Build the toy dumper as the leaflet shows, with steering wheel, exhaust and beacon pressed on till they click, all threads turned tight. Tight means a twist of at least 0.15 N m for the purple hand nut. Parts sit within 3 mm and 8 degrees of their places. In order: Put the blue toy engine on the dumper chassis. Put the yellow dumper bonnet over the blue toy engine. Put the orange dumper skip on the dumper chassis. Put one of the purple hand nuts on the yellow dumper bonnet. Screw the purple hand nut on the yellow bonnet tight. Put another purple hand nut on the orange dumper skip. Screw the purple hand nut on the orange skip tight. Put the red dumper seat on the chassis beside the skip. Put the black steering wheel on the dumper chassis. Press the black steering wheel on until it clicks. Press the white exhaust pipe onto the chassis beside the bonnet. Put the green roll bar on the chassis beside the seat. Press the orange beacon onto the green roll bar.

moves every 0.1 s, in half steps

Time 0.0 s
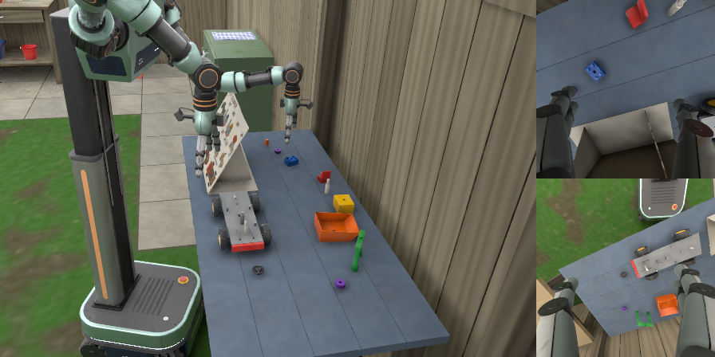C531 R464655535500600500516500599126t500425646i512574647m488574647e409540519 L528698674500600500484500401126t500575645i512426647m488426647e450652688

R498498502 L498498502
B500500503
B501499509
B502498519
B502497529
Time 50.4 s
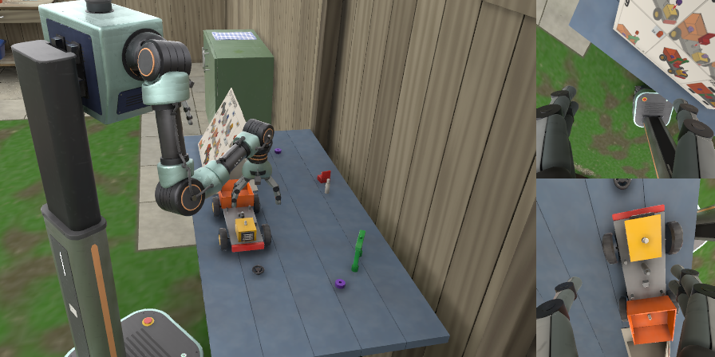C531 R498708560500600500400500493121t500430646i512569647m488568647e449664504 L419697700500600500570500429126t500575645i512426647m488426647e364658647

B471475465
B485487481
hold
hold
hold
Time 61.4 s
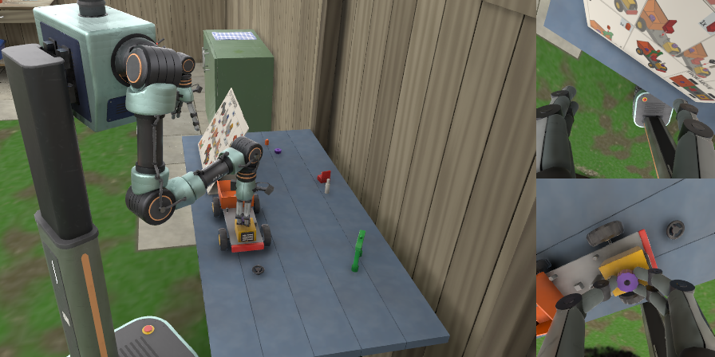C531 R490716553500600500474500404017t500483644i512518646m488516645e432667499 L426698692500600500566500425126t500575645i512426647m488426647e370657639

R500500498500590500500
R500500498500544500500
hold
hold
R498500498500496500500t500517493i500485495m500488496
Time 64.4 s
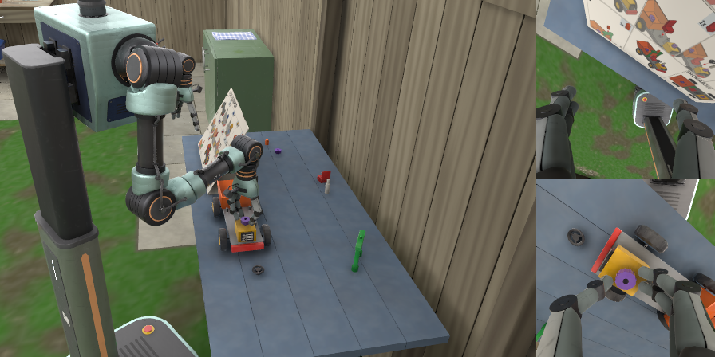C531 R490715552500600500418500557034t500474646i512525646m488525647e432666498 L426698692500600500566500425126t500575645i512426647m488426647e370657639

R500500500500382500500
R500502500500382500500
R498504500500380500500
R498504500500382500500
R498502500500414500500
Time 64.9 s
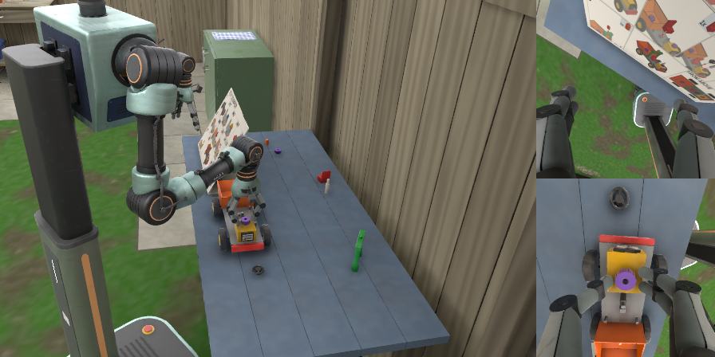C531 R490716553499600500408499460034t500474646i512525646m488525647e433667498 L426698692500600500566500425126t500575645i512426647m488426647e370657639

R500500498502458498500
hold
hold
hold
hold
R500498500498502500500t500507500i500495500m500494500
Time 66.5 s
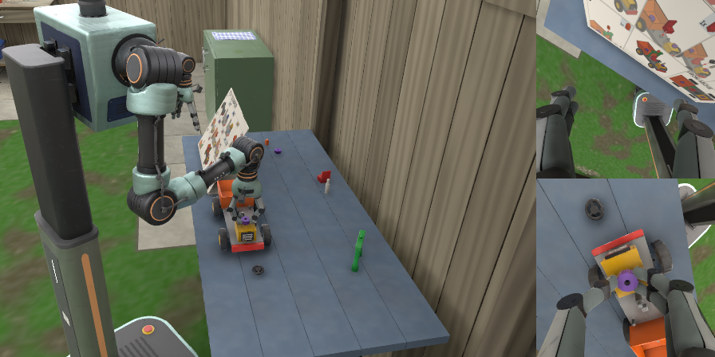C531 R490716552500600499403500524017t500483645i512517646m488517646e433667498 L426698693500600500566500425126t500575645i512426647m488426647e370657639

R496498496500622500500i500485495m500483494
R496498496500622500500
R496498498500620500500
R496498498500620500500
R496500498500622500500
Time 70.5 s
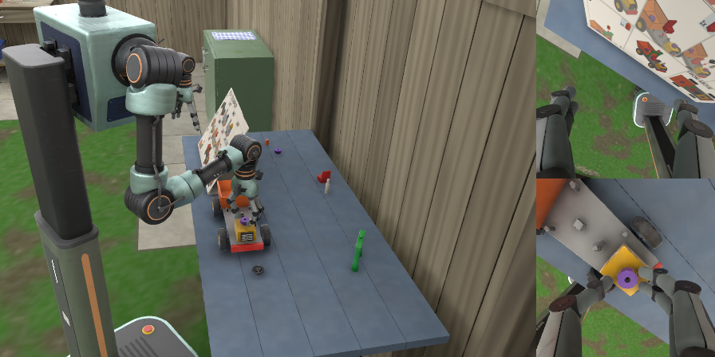C531 R489715552500600500589500455034t500474645i512525647m488525647e431666499 L426698693500600500566500425126t500575645i512426647m488426647e370657639

R498498496500374502500
R500498498500376500500
R500500498500376500500
R500500498500376500500
R498498498500376500500
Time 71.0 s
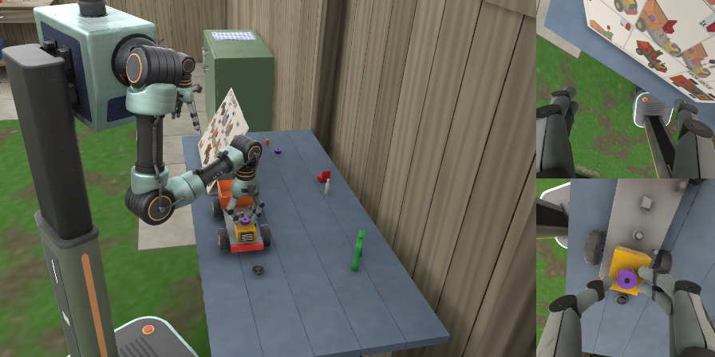C531 R489715552500600499581501559034t500474645i512525647m488525647e432666498 L426698693500600500566500425126t500575645i512426647m488426647e370657639

R500498498502376500500
R500498496500374500500
R500500496500376500500
R500498498500374500500
R500498500500374500500
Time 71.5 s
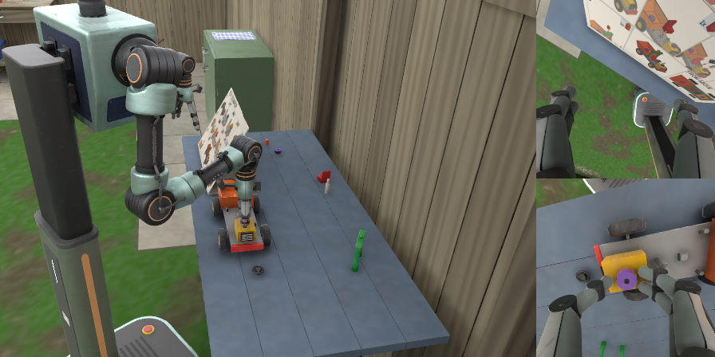C531 R489715552500600500484500599034t500474645i512525647m488525647e432666498 L426698692500600500566500425126t500575645i512426647m488426647e370657639

R500498500500376500500
R500500500500376500500
R500500498500376502500
R500500498500376500500
R500502500500380500500
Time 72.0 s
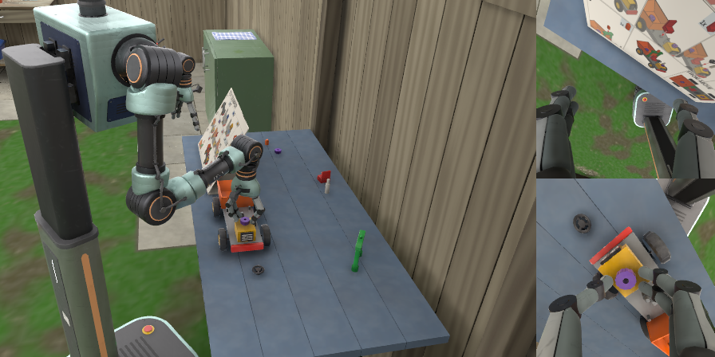C531 R490715552500600499405500532034t500474645i512525647m488525647e432666498 L426698692500600500566500425126t500575645i512426647m488426647e370657639

R500502500500382500500
R500502500500382500500
R498502500500410500500
R498502500500452500500
hold
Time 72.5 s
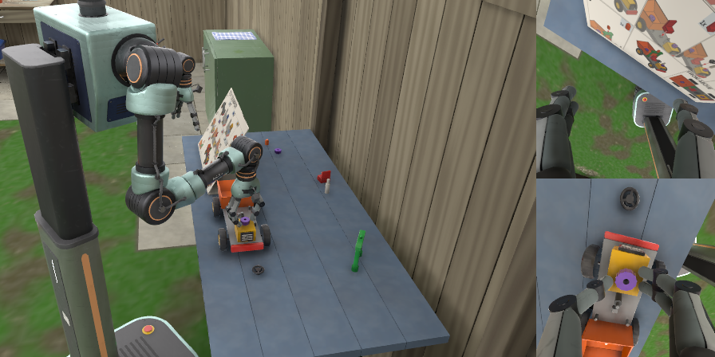C531 R490716552500600499412499452034t500474645i512525647m488525647e432667499 L426698692500600500566500425126t500575645i512426647m488426647e370657639

hold
Rt500501500i500499500m500499500
R500498498502504500500t500509500i500491500m500490500
Rt500502500i500498500m500498500
R500498498502504500500t500509497i500493498m500492498
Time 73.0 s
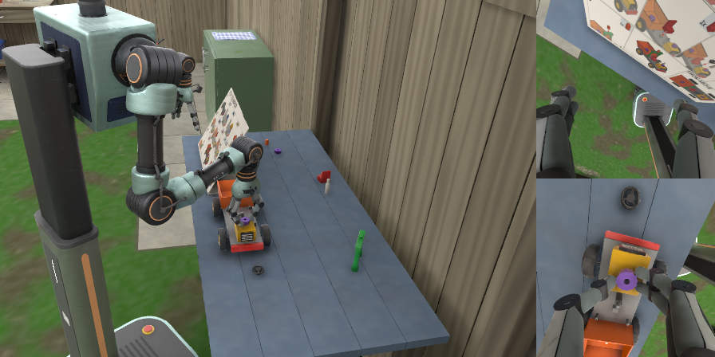C531 R490716553500600500411500453025t500479645i512521647m488520647e432667498 L426698692500600500566500425126t500575645i512426647m488426647e370657639

Rt500505500i500495500m500494500
Rt500504500i500496500m500495500
R500500498500508500500t500499500i500500501m500499500
R500500496500546500500t500508497i500494498m500494497
R500502496500590500500t500516493i500488495m500488495
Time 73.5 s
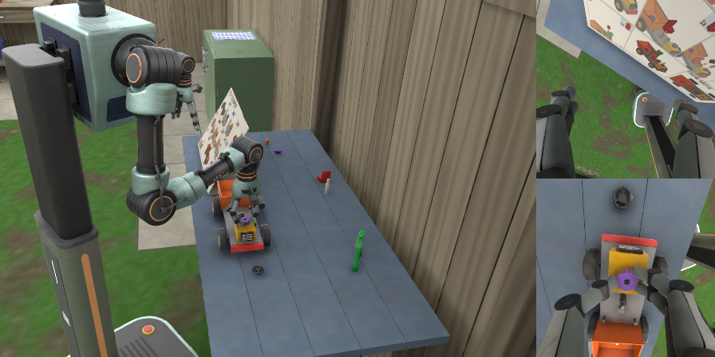C531 R490716552500600500404500473019t500482645i512517646m488518646e433666498 L426698693500600500566500425126t500575645i512426647m488426647e370657639

R500500496500614500500t500519492i500486494m500485494
R498500496500622500500
R498500496500622500500t500518492i500485495m500484494
R496500496500620500500
R496500496500620500500
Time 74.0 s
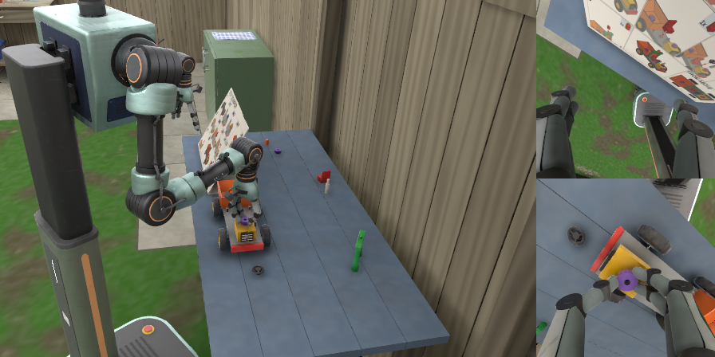C531 R490716552500600500429500571016t500483644i512516646m488517646e433666497 L426698692500600500566500425126t500575645i512426647m488426647e370657639

R496500498500620502500
R496500498502620502500
R496500498500620500500
R496500498500622500500
R496500500500624500500
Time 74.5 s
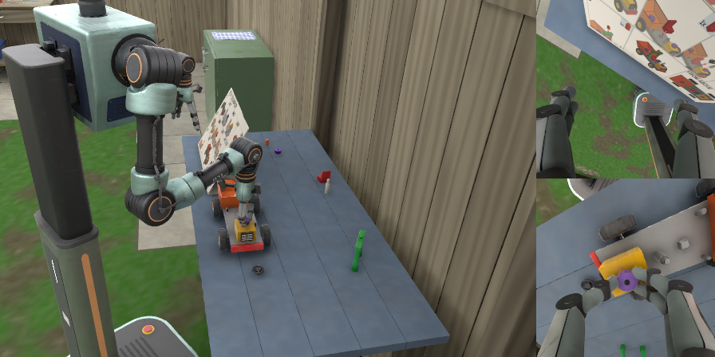C531 R489716552500600500527500596016t500483644i512516646m488517646e432666497 L426698692500600500566500425126t500575645i512426647m488426647e370657639

R496500500500620500500
R496500500500620500500
R498500500500620502500
R498500500500622502500
R498500500500620500500
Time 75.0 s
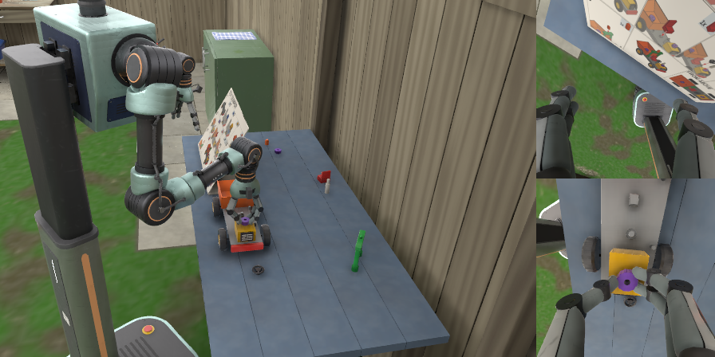C531 R489716552500600500597500523016t500483644i512516646m488517646e432666498 L426698692500600500566500425126t500575645i512426647m488426647e370657639

R498500500500620500500
R498500500500620500500
R500500500500622500500
R500500500500620500500
R500500500500622500500
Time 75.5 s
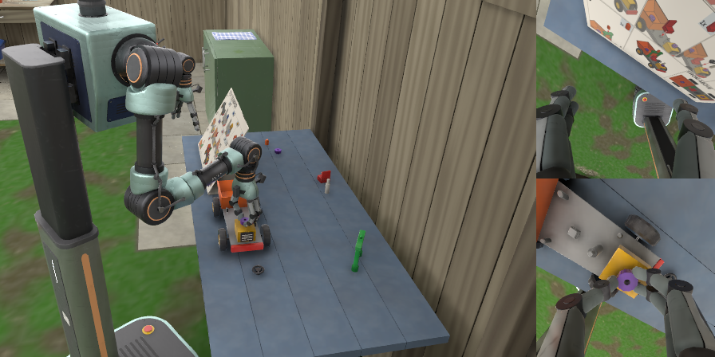C531 R489716552500600500569500428016t500483644i512516646m488517646e431666498 L426698692500600500566500425126t500575645i512426647m488426647e370657639

R500500500502622500500
R500500500502624500500
R500500498500620502500
R502500498500620502500
R502500498500616500500
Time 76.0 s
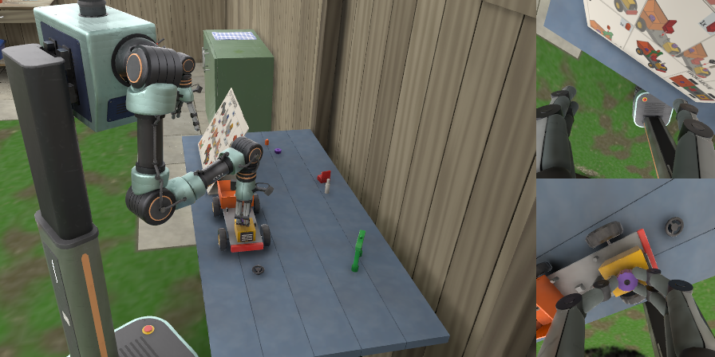C531 R490716553500600500470500405016t500483644i512516646m488517646e432666498 L426698692500600500566500425126t500575645i512426647m488426647e370657639

R500500498500582500500
R500500498500540500500
hold
hold
R500498498500496500500t500516493i500488495m500487496
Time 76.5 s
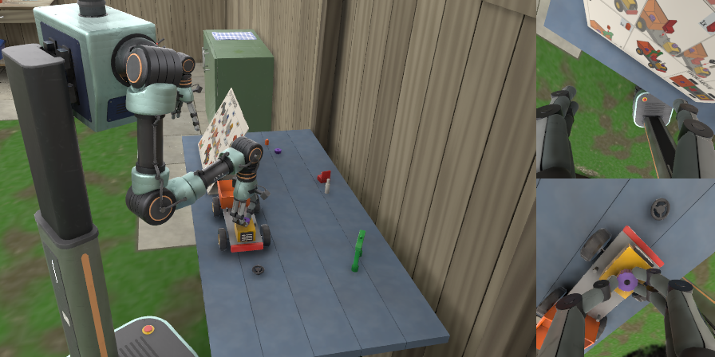C531 R490716553500600500445500416016t500483644i512516646m488516646e432667498 L426698692500600500566500425126t500575645i512426647m488426647e370657639

R498498498500494500500t500507497i500495498m500495498
R498498498500488500500t500499500i500501500m500501500
R496496498502478498500t500498500i500502500m500502500
R496494498502442498500t500497500i500503500m500503500
R496494498500406500500t500497500i500503500m500504500
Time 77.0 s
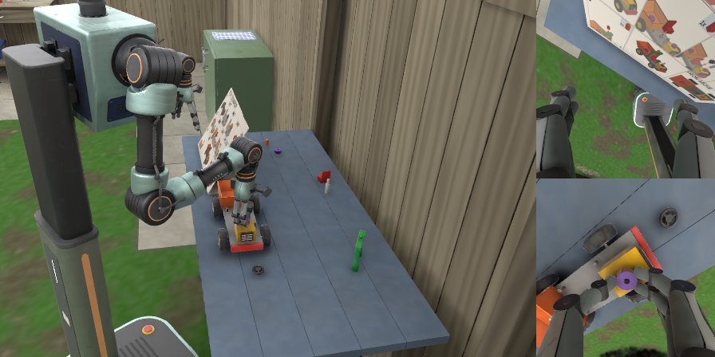C531 R489716553500600501472501404023t500479645i512519646m488519646e432666498 L426698692500600500566500425126t500575645i512426647m488426647e370657639

R498494498500384500500t500494500i500506500m500506500
R498494498500380500500t500494500
R498494498500380498500t500496500
R498496498500380498500t500499500
R498498498500382500500t500500501
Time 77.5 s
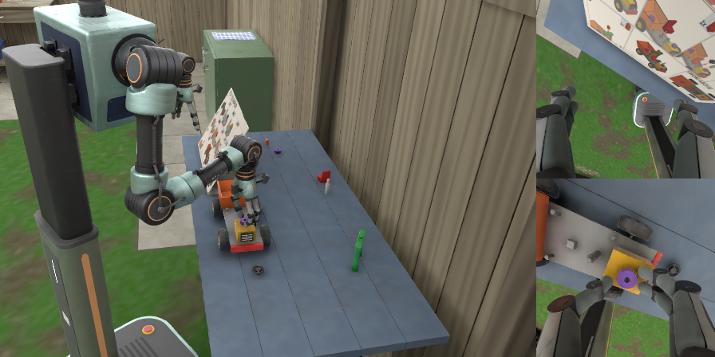C531 R489715552500600500569500427034t500474645i512525646m488525646e432666498 L426698692500600500566500425126t500575645i512426647m488426647e370657639

R498500498500382500500
R498500498500380500500
R498500496500378500500
R498498496500376500500
R498498496502374500500
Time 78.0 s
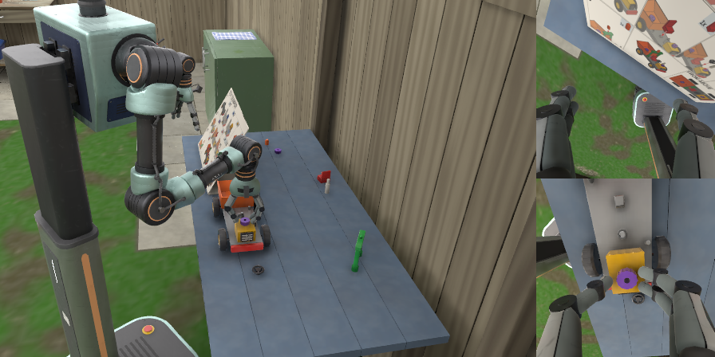C531 R489715552500600500597500525034t500474646i512525646m488525646e432666498 L426698692500600500566500425126t500575645i512426647m488426647e370657639

R498498498502372500500
R500498498500374498500
R500498498500378498500
R500500498500374500500
R500500498500372500500
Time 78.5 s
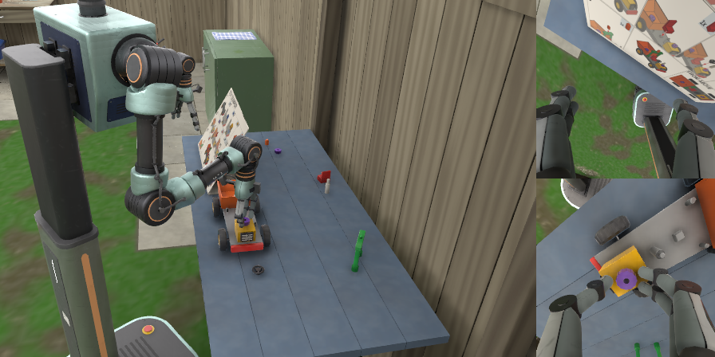C531 R489715552500600500521500598034t500474646i512525646m488525646e432666497 L426698692500600500566500425126t500575645i512426647m488426647e370657639

R500498498500376500500
R500498498500378498500
R500498498500380498500
R500500500500380500500
R500498500500382500500
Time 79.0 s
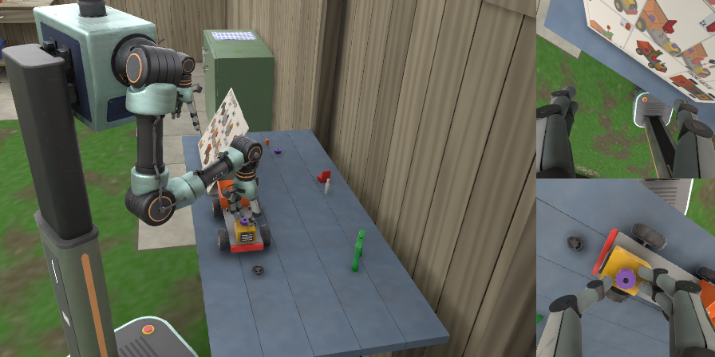C531 R489715552500600500424500565034t500474646i512525646m488525646e432666497 L426698692500600500566500425126t500575645i512426647m488426647e370657639

R500500500500382500500
R500502500500382500500
R500502500500380500500
R498502500502382498500
R498502500502392498500
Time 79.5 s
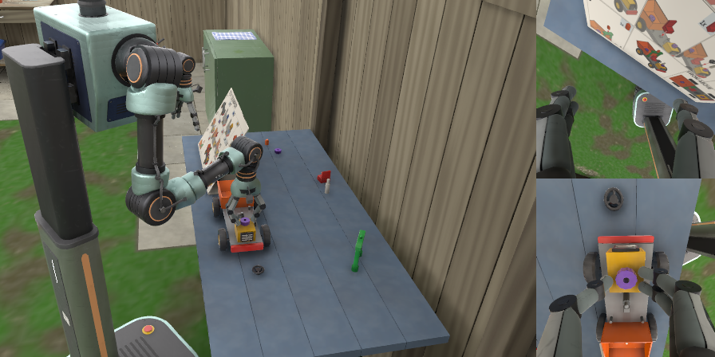C531 R489716552500600501405500469034t500474646i512525646m488525646e432666498 L426698693500600500566500425126t500575645i512426647m488426647e370657639

R498502498500438500500
hold
R500498498500496500500
hold
hold
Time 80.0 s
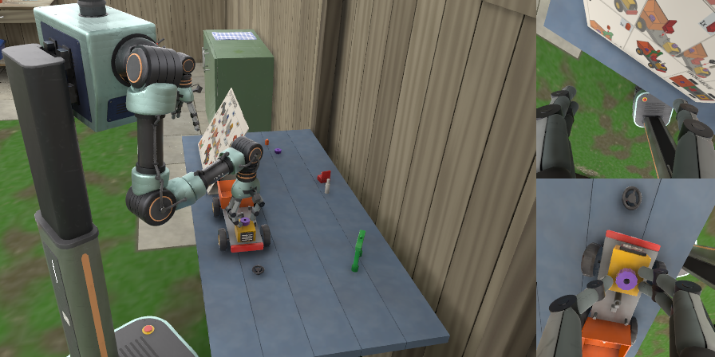C531 R490716552500600500413500451034t500474646i512525646m488525646e432666497 L426698692500600500566500425126t500575645i512426647m488426647e370657639

R498500498500504500500t500506500i500495500m500495500
R500502498500506498500t500512500i500489500m500489500
Rt500506500i500495501m500495501
Rt500506498i500495499m500495499
Rt500512494i500492496m500491496
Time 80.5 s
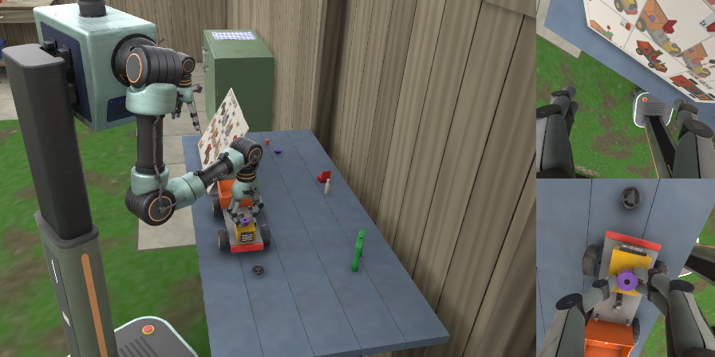C531 R490716552500600500412501453021t500481646i512518647m488519647e432666497 L426698692500600500566500425126t500575645i512426647m488426647e370657639

R500500498500508500500t500520491i500486494m500485494
R500498498500546500500t500519491
R500498496500590500500t500520491i500486495m500484494
R498498496500616500500
R498498496500618500500t500519492
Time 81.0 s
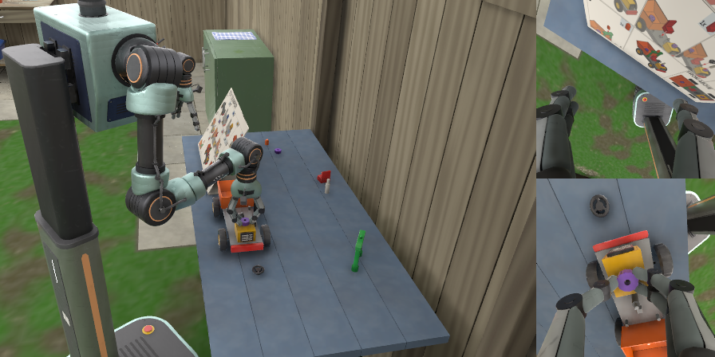C531 R490717552500600500401500514017t500483644i512517645m488518646e432666497 L426698692500600500566500425126t500575645i512426647m488426647e370657639

R498498496500622500500
R498498496500620500500
R496498498502620500500
R496498498502620500500
R496498498500622500500
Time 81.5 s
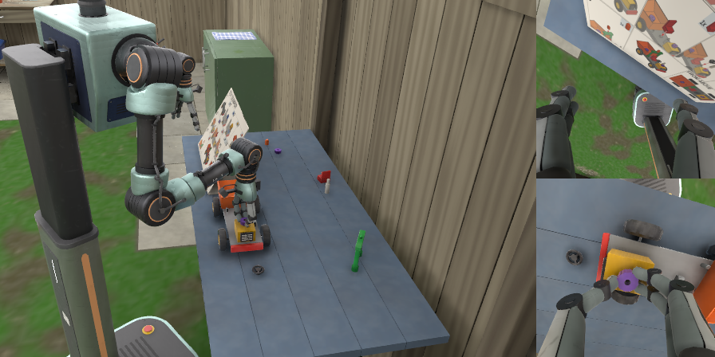C531 R490717551500600500464500593017t500483645i512517646m488518646e432666497 L426698692500600500566500425126t500575645i512426647m488426647e370657639

R496498498500622500500
R496498500500620500500
R496498498500620500500
R498498500502620500500
R498498500502622500500
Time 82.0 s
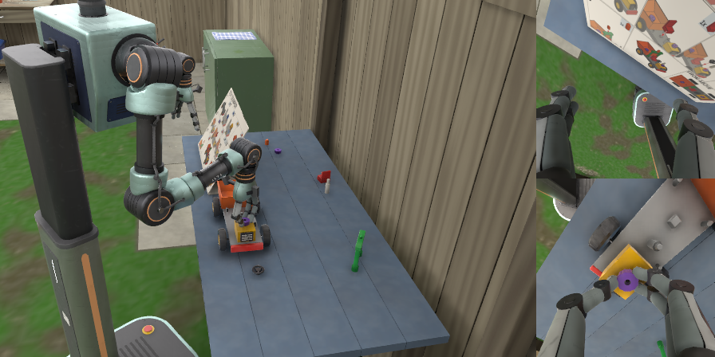C531 R489717552500600500563500577017t500483645i512517646m488518646e431666497 L426698693500600500566500425126t500575645i512426647m488426647e370657639

R498498500500622500500
R498498500500620500500
R498498500500620500500
R498498502502622500500
R498498502502622500500
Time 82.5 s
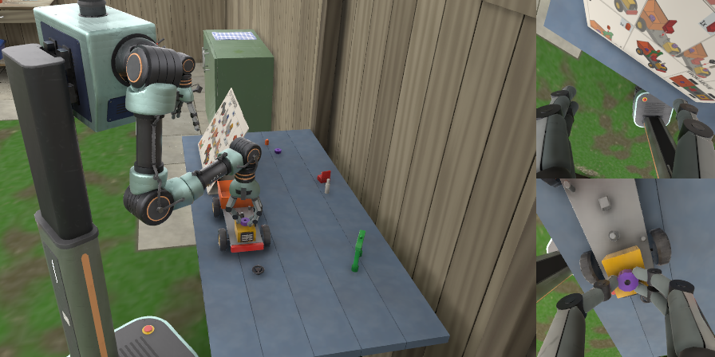C531 R489717552500600500599500483017t500483645i512517646m488518646e431666498 L426698693500600500566500425126t500575645i512426647m488426647e370657639

R500498500500620500500
R500498500500622500500
R500498500500620500500
R500498500502624500500
R500498500500622500500
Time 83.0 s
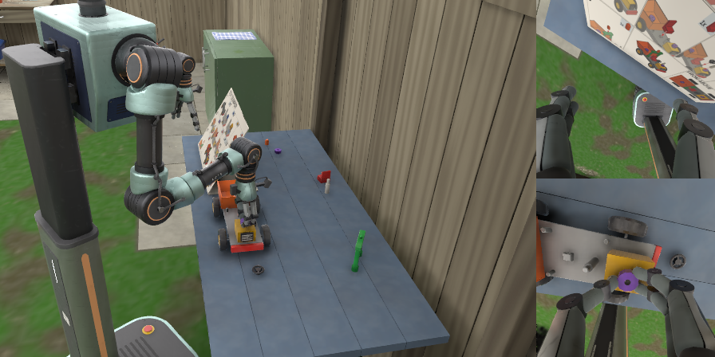C531 R489717552500600500533500406017t500483645i512517646m488518646e431666498 L426698693500600500566500425126t500575645i512426647m488426647e370657639

R500498498500622500500
R500498498500620500500
R502498498502616500500
R500498498500582500500
R500498498500536500500
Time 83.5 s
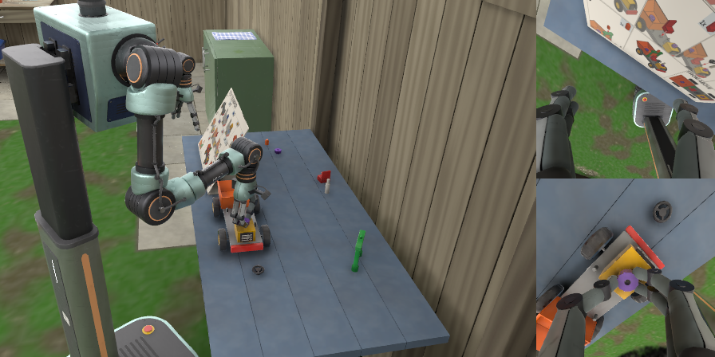C531 R490717552500600500448500415017t500483645i512517646m488518646e432666498 L426698692500600500566500425126t500575645i512426647m488426647e370657639

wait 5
R500498498
hold
hold
hold
R500498498500498498500t500511496i500491498m500490497
R500498498500494498500t500502500i500498500m500498500
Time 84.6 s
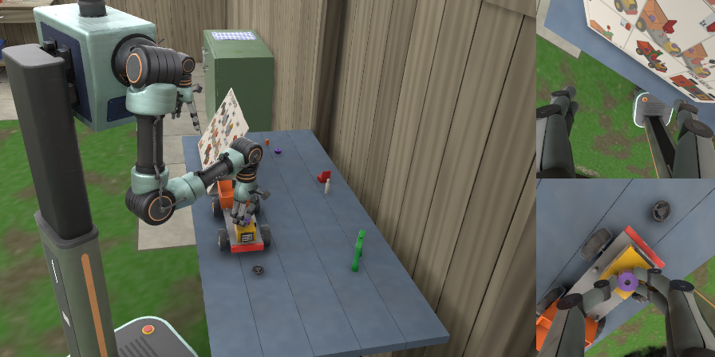C531 R490717552501600500448500415018t500483645i512517646m488518646e432666498 L426698692500600500566500425126t500575645i512426647m488426647e370657639

R498496498500490500500t500499500i500501500m500501500
R496496496500478500500t500498500i500502500m500502500
R496496496500444500500t500497499i500504499m500503499
R496494496500406500500t500495500i500505500m500505500
R496494498500384500500t500494500
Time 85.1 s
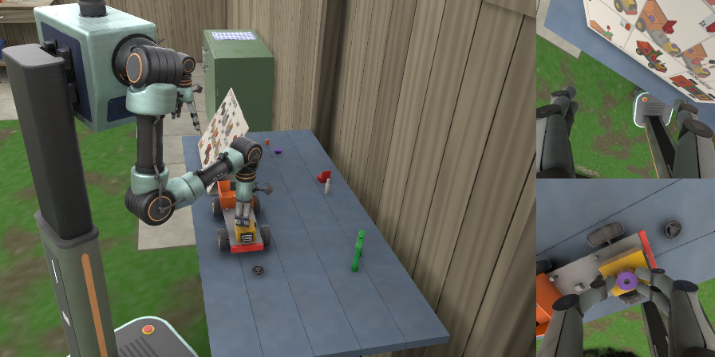C531 R490716552501600500494500400028t500478645i512522646m488522646e432666498 L426698692500600500566500425126t500575645i512426647m488426647e370657639

R496494498500380500500
R496496498500384500500i500502500
R498498498500382500500t500499500
R498498498500380500500
R498498498500380500500
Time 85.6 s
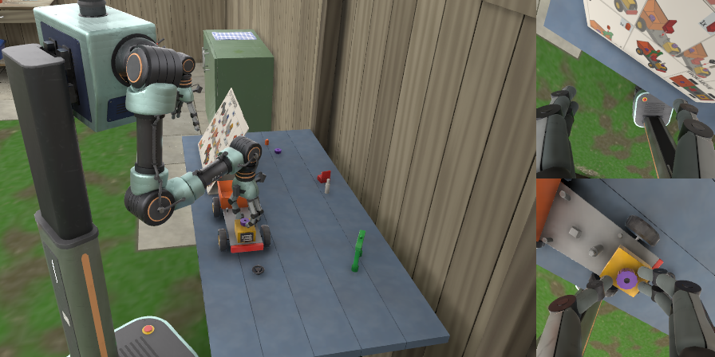C531 R489715552500600500583500444033t500474645i512524646m488524646e432666497 L426698692500600500566500425126t500575645i512426647m488426647e370657639

R498498496500380500500
R498500496500382500500
R498500496500380498500
R498498498500382498500
R500498498500382500500
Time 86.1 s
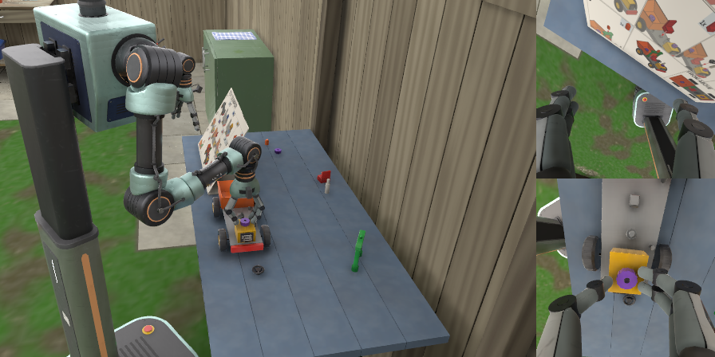C531 R489715551500600500590499543033t500474645i512524646m488524646e431666497 L426698692500600500566500425126t500575645i512426647m488426647e370657639

R500498498498382500500
R500500498498378500500
R498500498500380500500
R500500498500382500500
R500502498500380500500
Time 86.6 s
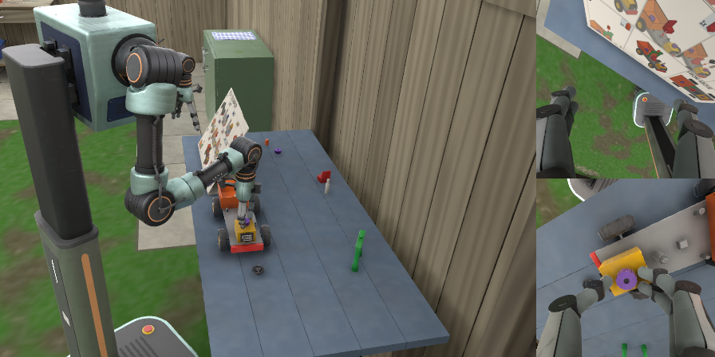C531 R489716551500600500506500600033t500474645i512524646m488524646e432666497 L426698692500600500566500425126t500575645i512426647m488426647e370657639

R500502498500380500500
R500502498500390500500
R500502498500426500500
R500500500500470500500
hold
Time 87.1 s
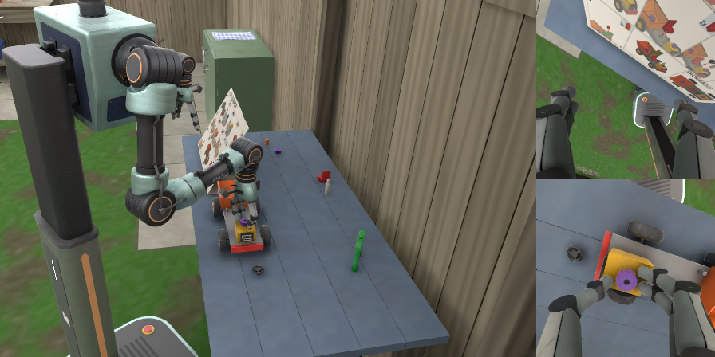C531 R490716551500600500446500584033t500474645i512524646m488524646e432666497 L426698692500600500566500425126t500575645i512426647m488426647e370657639

hold
R498500496500504500500t500504500i500497500m500496500
Rt500512500i500489500m500489500
R498500496500504500500t500507498i500495499m500495499
Rt500502500i500499500m500498500
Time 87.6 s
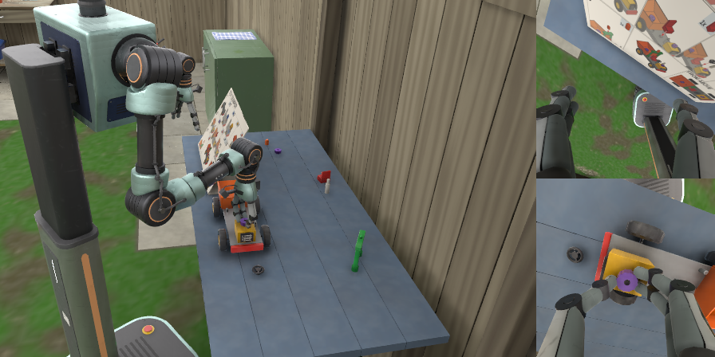C531 R490717551500600500448500586022t500480645i512519646m488519646e432666496 L426698692500600500566500425126t500575645i512426647m488426647e370657639

Rt500506498i500496499m500495499
R500498498502506498500t500518493i500487496m500486495
R498500498502538498500t500528486i500478491m500478491
R498500498500576500500t500529484i500477490m500476489
R496500498500600502500t500528485m500477490
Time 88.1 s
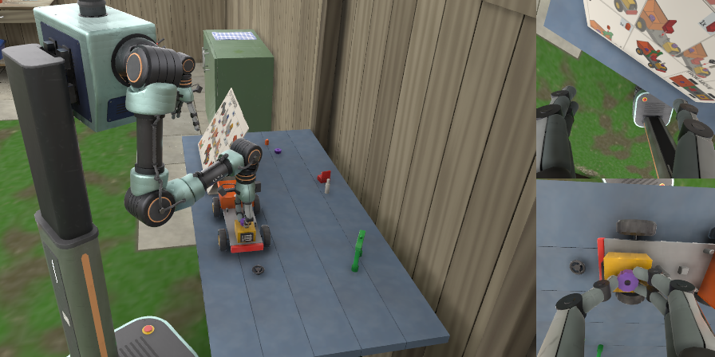C531 R489717551500600500480500598017t500483644i512517646m488517646e432666496 L426698692500600500566500425126t500575645i512426647m488426647e370657639

R496500500500606500500
R496500500500608500500
R496500500500608500500
R498502498500608500500
R498504500500608500500
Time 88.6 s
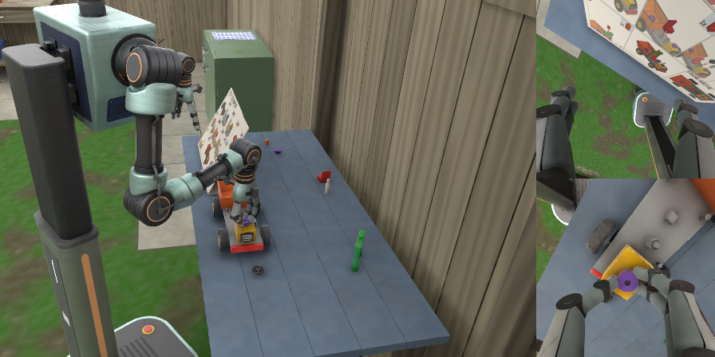C531 R489717551501600500568500574016t500483644i512517645m488517646e431666496 L426698692500600500566500425126t500575645i512426647m488426647e370657639

R498504500500608500500
R498506500502608500500
R498508500502608500500
R500510498500600502500
R500510498500566502500
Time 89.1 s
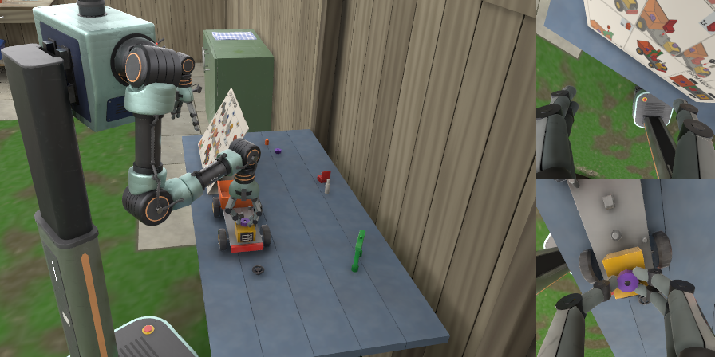C531 R489717552501600500600499493016t500484644i512517645m488516645e431666497 L425698692500600500566500425126t500575645i512426647m488426647e370657639

R500508496500528502500
R498508496
hold
R498508496500504500500
R498510496500530500500
